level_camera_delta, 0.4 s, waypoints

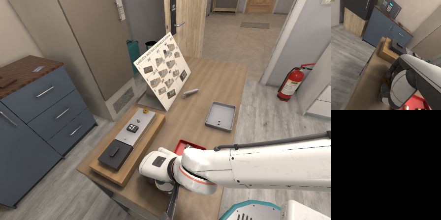R -69 582 201, 0 100 0, -81 0 58, 9, tips 25 44 154, 25 86 156, 9 61 102, -14 57 91, -30 56 82. Base. Camera 581, -5 70 71, 100 7 0

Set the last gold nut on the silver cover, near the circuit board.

R500487501500499500491t500507498i501493497m500499493r500501494l501502495 B500500500
